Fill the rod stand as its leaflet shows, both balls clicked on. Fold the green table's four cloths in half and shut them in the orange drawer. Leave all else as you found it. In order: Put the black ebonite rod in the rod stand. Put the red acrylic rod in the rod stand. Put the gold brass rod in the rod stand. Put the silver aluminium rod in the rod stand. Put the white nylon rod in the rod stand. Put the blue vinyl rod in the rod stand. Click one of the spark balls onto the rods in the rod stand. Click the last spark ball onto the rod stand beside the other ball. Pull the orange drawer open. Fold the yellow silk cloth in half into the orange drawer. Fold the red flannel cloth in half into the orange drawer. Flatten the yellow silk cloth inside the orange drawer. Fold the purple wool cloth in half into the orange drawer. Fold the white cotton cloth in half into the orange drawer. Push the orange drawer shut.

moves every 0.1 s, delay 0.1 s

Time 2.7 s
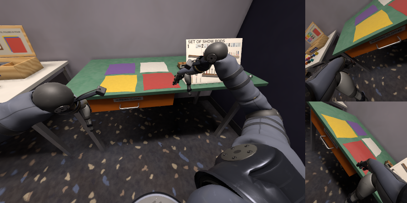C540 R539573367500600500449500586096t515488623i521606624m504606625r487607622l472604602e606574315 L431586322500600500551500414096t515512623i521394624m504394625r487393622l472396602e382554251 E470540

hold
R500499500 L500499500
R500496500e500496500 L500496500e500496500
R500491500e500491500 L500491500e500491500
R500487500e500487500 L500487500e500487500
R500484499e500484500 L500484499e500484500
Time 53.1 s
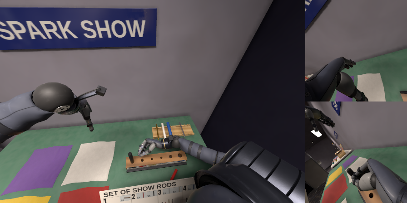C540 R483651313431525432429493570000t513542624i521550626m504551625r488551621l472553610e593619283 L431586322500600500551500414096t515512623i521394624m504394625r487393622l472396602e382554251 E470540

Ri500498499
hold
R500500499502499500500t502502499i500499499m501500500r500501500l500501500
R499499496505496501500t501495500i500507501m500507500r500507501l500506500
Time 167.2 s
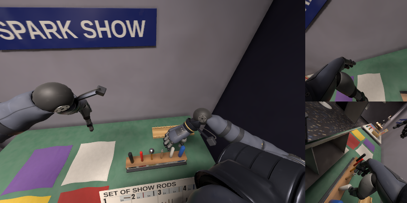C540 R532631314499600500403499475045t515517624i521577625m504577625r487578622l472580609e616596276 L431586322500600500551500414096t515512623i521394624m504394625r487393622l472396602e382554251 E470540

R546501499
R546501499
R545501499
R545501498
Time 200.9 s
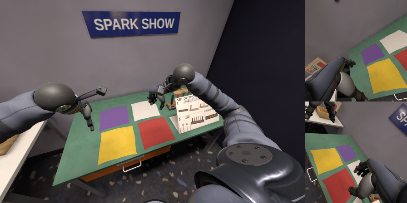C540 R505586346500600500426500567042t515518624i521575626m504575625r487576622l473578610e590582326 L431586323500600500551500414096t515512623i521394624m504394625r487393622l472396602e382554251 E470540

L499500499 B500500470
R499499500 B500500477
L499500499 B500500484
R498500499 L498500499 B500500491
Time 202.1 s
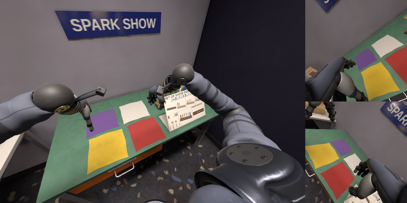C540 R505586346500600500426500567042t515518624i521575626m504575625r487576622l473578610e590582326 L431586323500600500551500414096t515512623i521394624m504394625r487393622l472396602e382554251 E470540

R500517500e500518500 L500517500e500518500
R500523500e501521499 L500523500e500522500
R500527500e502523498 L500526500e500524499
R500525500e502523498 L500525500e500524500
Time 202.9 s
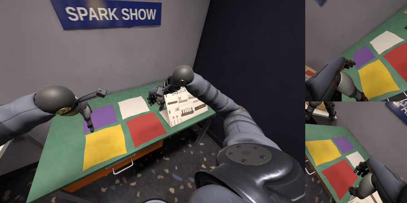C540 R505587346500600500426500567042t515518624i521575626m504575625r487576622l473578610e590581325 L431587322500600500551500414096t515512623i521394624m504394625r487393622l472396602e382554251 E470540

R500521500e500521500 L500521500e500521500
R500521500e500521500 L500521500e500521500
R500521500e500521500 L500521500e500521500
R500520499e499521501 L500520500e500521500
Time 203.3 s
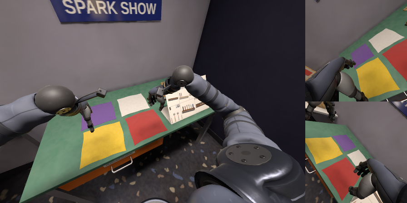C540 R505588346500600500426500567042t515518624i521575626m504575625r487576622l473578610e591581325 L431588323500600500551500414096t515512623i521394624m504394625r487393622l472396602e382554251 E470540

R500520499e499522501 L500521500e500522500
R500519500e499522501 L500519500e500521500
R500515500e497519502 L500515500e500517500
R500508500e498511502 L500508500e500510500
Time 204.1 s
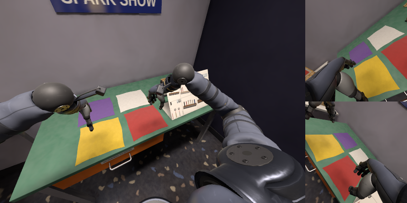C540 R505586346500600500426500567042t515518624i521575626m504575625r487576622l473578610e590582326 L431586323500600500551500414096t515512623i521394624m504394625r487393622l472396602e382554251 E470540

hold
E509505
E532517
E563533
E588546
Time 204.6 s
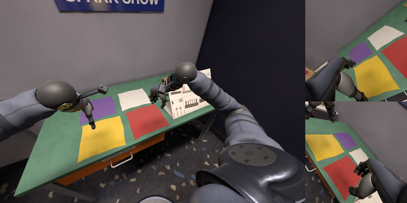C541 R509585346500600500428500570042t515518624i521575626m504575625r487576622l473578610e593582323 L435585325500600500548500412096t515512623i521394624m504394625r487393622l472396602e383554256 E472541

E594549
E577540
hold
hold
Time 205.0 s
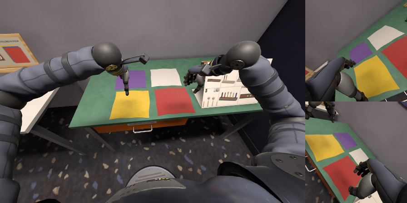C552 R551582338500600500458500591042t515518624i521575626m504575625r487576622l473578610e621578286 L474581345500600500513500401096t515512623i521394624m504394625r487393622l472396602e400550298 E493552

hold
hold
hold
hold
hold
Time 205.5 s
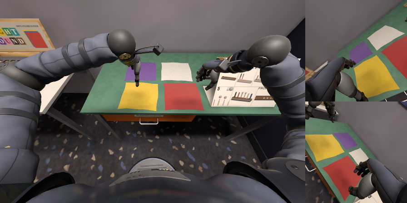C554 R558581335500600500465500594042t515518624i521575626m504575625r487576622l473578610e625577278 L482581347500600500506500400096t515512623i521394624m504394625r487393622l472396602e406549306 E497554

B497500497
B486500489
B471501479
L502497495 B461501471
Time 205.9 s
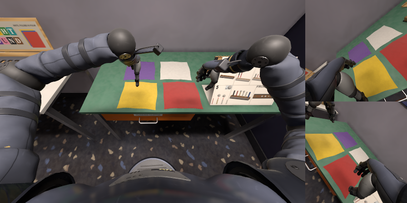C555 R559581334500600499465501594042t515518624i521576626m504575625r487576622l473578610e625577278 L482581347500600499506499400096t515512623i521394624m504394625r487393622l472396602e405549305 E497554

B460501471
R501499496 B469501478
B485500489
R497503507 L497504507
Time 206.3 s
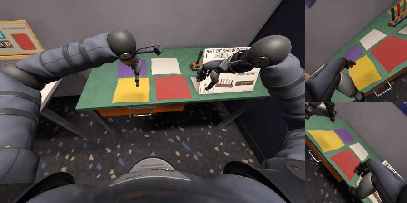C554 R558580335500600501465499594042t515518624i521575626m504575625r487576622l473578610e624577281 L482580348500600501506501400096t515512623i521394624m504394625r487393622l472396602e405549309 E497554

hold
hold
hold
hold
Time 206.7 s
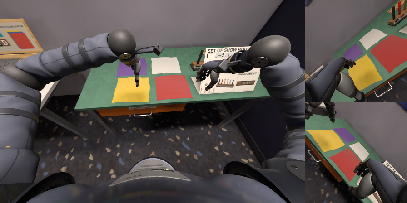C554 R558581335500600500465500594042t515518624i521576626m504575625r487576622l473578610e625577277 L482581347500600500506500400096t515512623i521394624m504394625r487393622l472396602e406549306 E497554

hold
hold
hold
L500500499
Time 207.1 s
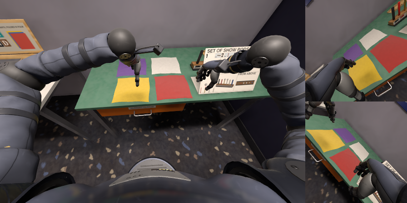C554 R558581335500600500465500594042t515518624i521575626m504575625r487576622l473578610e625577277 L482581347500600500506500400096t515512623i521394624m504394625r487393622l472396602e406549306 E497554

R499501498t500501500i500498500r500498500l500498500
R492508498502501500500t500505499i500496499m500499500
R484518498503503501500t500502500i500498500m500498500
R477527497504504501500t500504500i500497500
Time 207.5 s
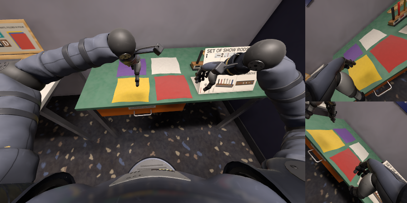C554 R556583334500600502466498594038t515521624i521573625m504575625r487574622l473576610e624578278 L482581347500600500506500400096t515512623i521394624m504394625r487393622l472396602e406549306 E497554

R473533496505504501500t500499500i500501500
R470535495506505501500
R470535495506505502500 L500499500
R469535496506505502500
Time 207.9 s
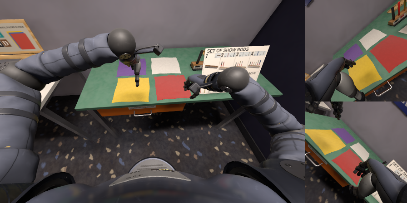C554 R544597333498600509473491596038t515521624i521573625m504573625r487574622l473576610e620587278 L482581347500600500506500400096t515512623i521394624m504394625r487393622l472396602e406549306 E497554

R470536496505505502500
R470535495505505501500
R470535495506505501500
R470535495506505501500
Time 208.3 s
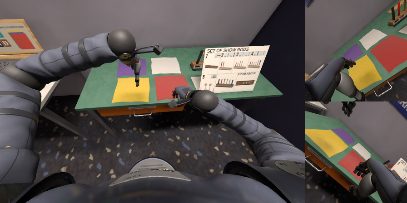C554 R532612331497599517480483596038t515520624i521573625m504573625r487574622l473576610e610600277 L482581347500600500506500400096t515512623i521394624m504394625r487393622l472396602e406549306 E497554

R470535496507505501500
R468534496508504502500
R466533497509502502500
R465531497511501501500e476520488
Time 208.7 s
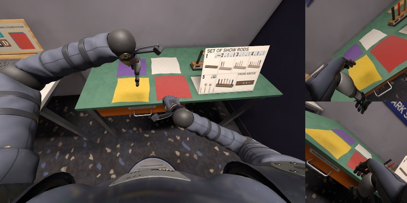C554 R518627330496596527487473595038t515520624i521574625m504573625r487574622l473576610e599613272 L482581347500600500506500400096t515512623i521394624m504394625r487393622l472396602e406549306 E497554

R464529498512500501500e476517489
R464529498512500502500e475517488
R464530498512500502500e474516488
R464530498513500502500e473514489
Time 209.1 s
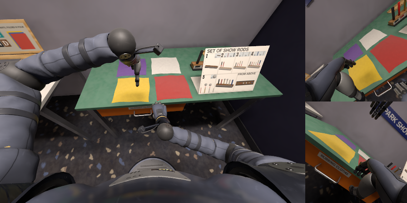C554 R503640330494590543488457589038t515520624i521574625m504573625r487574622l473576610e587621267 L482581347500600500506500400096t515512623i521394624m504394625r487393622l472396602e406549306 E497554

R464529498513500502500e471512491
R466528498511500502500
R469525498510499501500
R476520499508499501500
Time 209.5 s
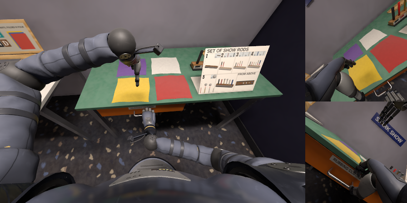C554 R488652329492581558489441580038t515520624i521574625m504573625r487574622l473576610e575626263 L482581347500600500506500400096t515512623i521394624m504394625r487393622l472396602e406549306 E497554

R483515499506500501500
R491507499
R496502499501500501500
R500500500
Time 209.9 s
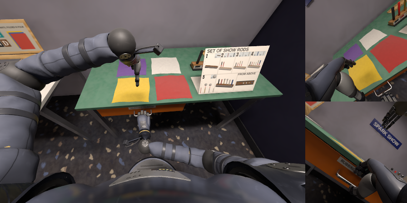C554 R481657329491576564490435576038t515520624i521574625m504573625r487574622l473576610e567628262 L482581347500600500506500400096t515512623i521394624m504394625r487393622l472396602e406549306 E497554

hold
R501501501t500503500i500496500m500496500r500495500l500498500
R500505505t500504500i500495500m500495500l500497500
R499511509l500497500
R498516514t500501500i500499500m500499500l500497500
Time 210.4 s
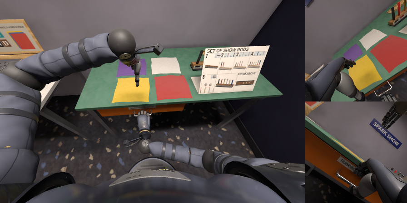C554 R481658330491576564490435576033t515522624i521570625m504570625r487570622l473574610e567628262 L482581347500600500506500400096t515512623i521394624m504394625r487393622l472396602e406549306 E497554

R498519516t500505500i500498500m500499500
R498519517t499500500i500499500e492498511
R498518515t500504499i500497499m500498499
R498514512t500499500i500501500m500501500
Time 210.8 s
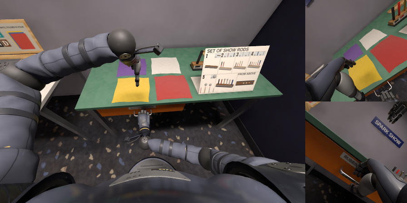C554 R480666336491576564490435576027t515526624i521568625m504568625r487569622l473571610e564627265 L482581347500600500506500400096t515512623i521394624m504394625r487393622l472396602e406549306 E497554

R499510509i500501500m500501500
R500505505t500499501
R500502501
hold
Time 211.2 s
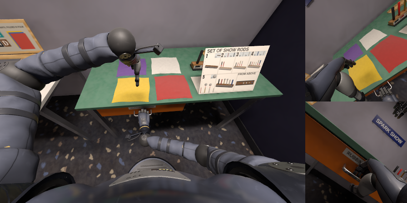C554 R480670341491576564490435576028t515525624i521568625m504568625r487569622l473571610e561627267 L482581347500600500506500400096t515512623i521394624m504394625r487393622l472396602e406549306 E497554

hold
Rt500505500i500497500m500497500r500495500l500496500
Rt500506500i500496500m500496500r500494500l500495500
Ri500496500m500496500r500494500l500495500
Rt500505500i500496500m500496500r500494500l500494500
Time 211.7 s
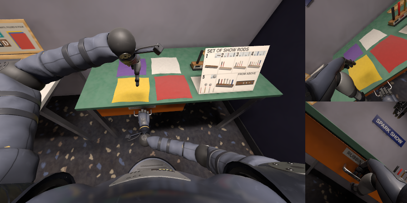C554 R480670340491576564490435576020t515530625i521565625m504565625r487564622l472567610e561627267 L482581347500600500506500400096t515512623i521394624m504394625r487393622l472396602e406549306 E497554

Rt500505500i500496500m500496500r500494500l500494500
Rt500505500i500496500m500496500r500494500l500494500
Rt500505500i500496500m500496500r500494500l500494500
Rt500505500i500496500m500496500r500494500l500494500
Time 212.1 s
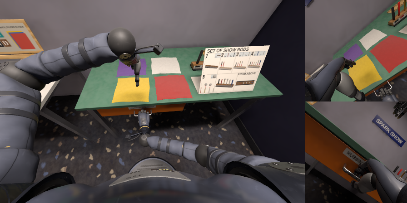C554 R480670340491576564490435576010t515536625i521560625m504560625r487557622l472560610e561627267 L482581347500600500506500400096t515512623i521394624m504394625r487393622l472396602e406549306 E497554

Rt500505500i500496500m500495500r500495499l500499499
Rt500505500i500496500m500495500
Rt500503500i500495500m500495500r500499499
Rt500501499i500495500m500495500
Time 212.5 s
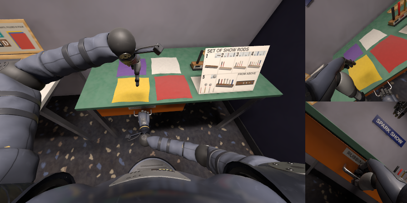C554 R480670341491576564490435576000t515540625i521555625m504555625r487553622l472559609e561627267 L482581347500600500506500400096t515512623i521394624m504394625r487393622l472396602e406549306 E497554

Rt500505498i499498499m500500499
Rt501515494i499494497m500499498r501498499
Rt502523490i499489495m500497498r501497499
R500499498t503525489i499488495m500495498l501498500
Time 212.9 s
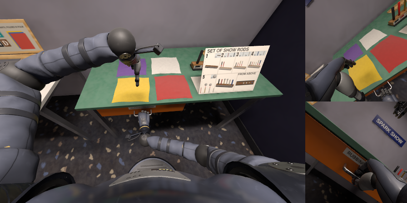C554 R480670340491576564490436576000t515543624i521554625m504552624r488553621l472559609e561627267 L482581347500600500506500400096t515512623i521394624m504394625r487393622l472396602e406549306 E497554

R501498492t503523490r500497499
R501498485r500496498
R502498476i499487494l500496499
R502498471
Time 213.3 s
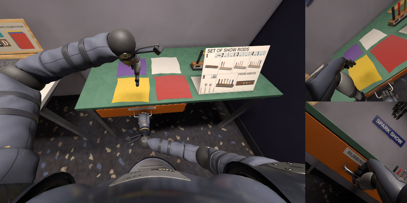C554 R480671336491576564489436576000t515544624i521554625m504550624r487552621l472560610e562627265 L482581347500600500506500400096t515512623i521394624m504394625r487393622l472396602e406549306 E497554

R502498469l501496499
R503498470e507503487
R503498470
R502498470
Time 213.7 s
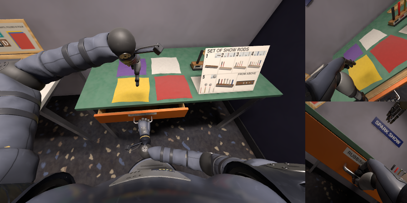C554 R481671324491576564489435576000t515544624i520553625m504550623r487552621l472559609e565629259 L482581347500600500506500400096t515512623i521394624m504394625r487393622l472396602e406549306 E497554

R502498469
R502498469
R502498470
R502498470
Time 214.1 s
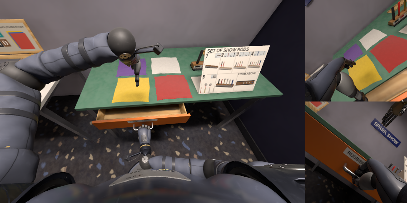C554 R482671312491576564489435576000t515544624i520553625m504550623r487552621l472559609e567630253 L482581347500600500506500400096t515512623i521394624m504394625r487393622l472396602e406549306 E497554

R502498471e504501487
R502498474e503500489
R502498479e502500490
R501498484
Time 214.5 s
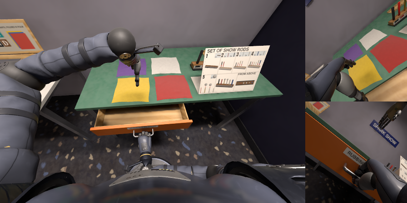C554 R483671301491576564489435576000t515544624i520553625m504550623r487552621l472559609e569631247 L482581347500600500506500400096t515512623i521394624m504394625r487393622l472396602e406549306 E497554

R500498491
R500498496
Rt503522490i500488495r501497499l500496499
hold
R500498498
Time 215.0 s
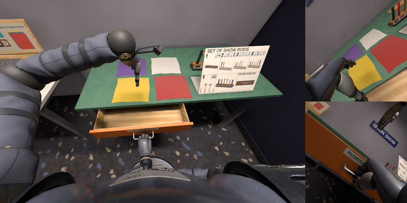C554 R483671298491576564489435576000t515544624i522553625m504550623r487552621l472559609e569631245 L482581347500600500506500400096t515512623i521394624m504394625r487393622l472396602e406549306 E497554

R500498493i498489496l501496499
R500498487
R501498480
R502499476
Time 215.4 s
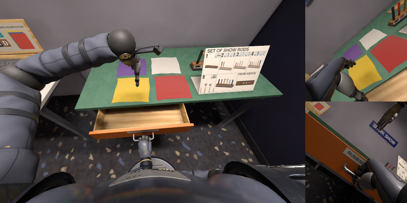C554 R484671295491576564489435576000t515544624i521554625m504550623r488552621l472559609e570631243 L482581347500600500506500400096t515512623i521394624m504394625r487393622l472396602e406549306 E497554

R502499474
R502499474
R502499474
R501499474e500500489
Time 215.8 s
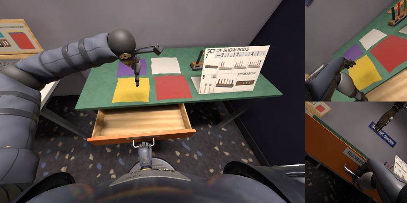C554 R485671285491576564489435576000t515544624i521554625m504550623r488552621l472559609e570631238 L482581347500600500506500400096t515512623i521394624m504394625r487393622l472396602e406549306 E497554

R501499475e500500491
R501499478
R501499482
R500499486t503521491i499488495l502495499
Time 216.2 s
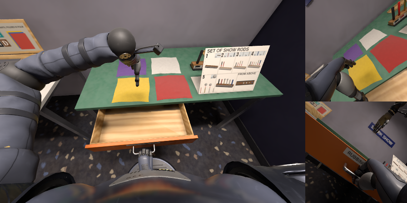C554 R485671276491576564489435576000t515544624i521554625m504550623r488552621l472559609e571630234 L482581347500600500506500400096t515512623i521394624m504394625r487393622l472396602e406549306 E497554

R500499492
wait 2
R499499498t502516493i499491496m500498499r500498499l501496499
Rt501506498i500497499m500499500r500499500l500499500
Rt500499500i500501500m500501500r500501500l500501500
Rt500498500i500502500m500502500r500502500l500502500
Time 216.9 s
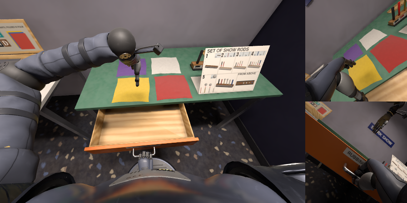C554 R486671273491576564490435576000t515543624i521554625m504550624r487552622l472559610e571630232 L482581347500600500506500400096t515512623i521394624m504394625r487393622l472396602e406549306 E497554

Rt500497500i500503500m500504500r500504500l500502500
Rt500497500i500504500m500505500r500504500l500504500
Rt500487500i500512500m500512501r500512500l500510500
Rt500487500m500513501r501508499l501507499
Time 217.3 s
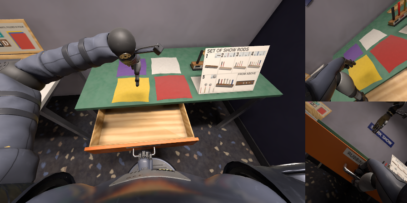C554 R485670273491576564490435576003t515539624i521558625m504555624r487557622l472563610e571630232 L482581347500600500506500400096t515512623i521394624m504394625r487393622l472396602e406549306 E497554

Ri500507500r500509500l501505499
hold
hold
hold
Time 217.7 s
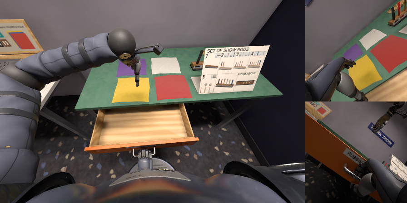C554 R485670273491576564490435576025t515527624i521567625m504567625r487568622l473570609e571630232 L482581347500600500506500400096t515512623i521394624m504394625r487393622l472396602e406549306 E497554

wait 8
R501491493t500491500i500508500m500509500r500508500l500508500 L495504502t500492501i500508501m500508500r500508500l500506503
R503480486501500500500t500483500i500517500m500515500r500515500l500516500 L490508505t500489501i500512501m500512500r500512500l500509505
R504469484504500500500t500481500i500518500m500516501l500518500 L486511507500500499500t500487501i500513500m500512500r500512500
R505462488508500501500m500512500r500512500 L483513508t500489500i500510500m500511500r500511500l501506503
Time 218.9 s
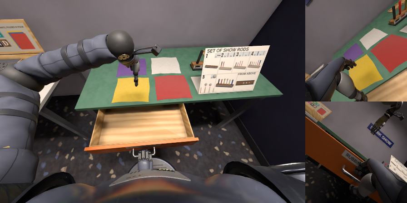C554 R486666270491576564490435575042t515519624i521576625m504575625r487576622l473579609e572630230 L480582348500600500506500400088t515505624i521403626m504401625r488401622l472401605e404550305 E497554

R505457494511500501500 L481514509501501499500t500491501i500503501m500502500r500506500l501506502
R506456501513500502500e506499506 L481514509501501499500t500497500i500503500m500502500r500502500l500501501
R506460511511501502500 L482514509t500494500i500504500m500502500r500502500l500502501
R505464522507501501500 L482515509500500499500t500484499i500509500m500506500
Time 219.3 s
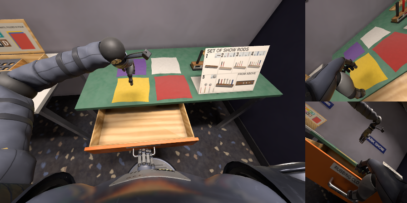C554 R488649268489566574491425565066t515506624i521587625m504587625r487587622l473590609e575629229 L473588352501600501505500400068t515493625i521411626m504409625r488410622l473410609e397554301 E497554

R504473533500501500500 L481515510500500498500t500499500i500501500m500501500
R503482542495501499500 L481514509t500506500i500497500m500501500
R502487545492501499500e500501521 L482514509
R501487546491501499500e497501523 L482514509501501499500
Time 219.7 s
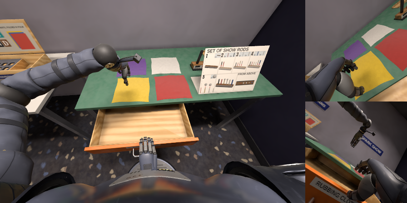C554 R490637281491565575492424564066t515506624i521587625m504587625r487588622l473590609e577629235 L465594356503600500505500400060t515489625i521415626m504412625r488412622l473410609e392558296 E497554

R502487546491501499500e495501522 L481514509
R502487546491501499500e493501522 L481514509500500499500
R502487545491502499500e491500524 L481515509500500499500
R501488545491502500500e489499526 L482514509501500499500
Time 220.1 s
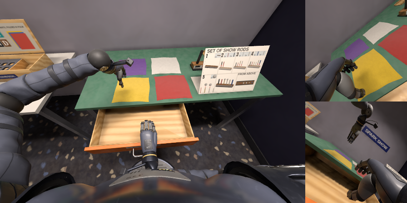C554 R491632300493575566492434574066t515506624i521587625m504587625r487588622l473590609e576629245 L457600360505600501504501400065t515493625i521413626m504413625r488412622l473410609e387561292 E497554

R501489546491501500500e487499527 L482515509501500499500
R500490547490501500500e485498529 L482514509500501498500
R498493547488501500500e482496531 L481514509
R496496547486501501500e480494532 L481514509
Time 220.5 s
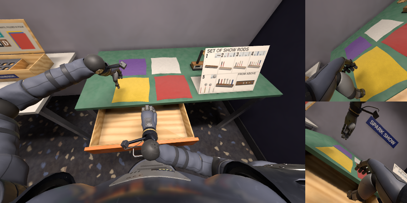C554 R491627320495584555493445583066t515506624i521587625m504587625r487588622l473590609e570629257 L449607364507600501503501400065t515493625i521413626m504413625r488412622l473410609e384563287 E497554

R495497548485501502500e478492533 L481515509501500499500
R495497548485501502500e478489534 L482515510
R495497548486500501500e478487535 L484515511
R495498548486500501500e479483537 L487516512500500499500
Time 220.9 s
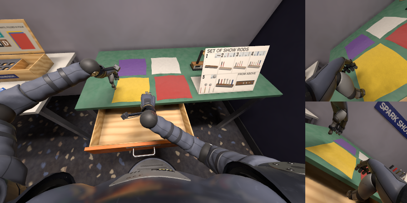C554 R489627340494593535495464593066t515506624i521587625m504587625r487588622l473590609e561626271 L441613368508600502503501400065t515493625i521413626m504413625r488412622l473410609e381565284 E497554

R495498548485501502500e486475543 L492518513
R495498548485501502500e487471543 L495519515
R496499548487501502500e483472537 L498519516
R495502546488501501500e485471534 L499519515
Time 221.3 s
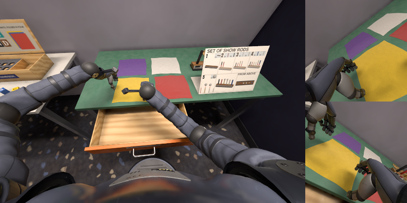C554 R486626360492599514496486599066t515506624i521587625m504587625r487588622l473590609e553616288 L437621374509600501503501400065t515493625i521413626m504413625r488412622l473410609e383568285 E497554

R496506543492501501500e492471531 L499518514
R498509539e494476522 L499516513
R499511530500500500500e497482515 L499513511
R499509521e500485512 L500509508
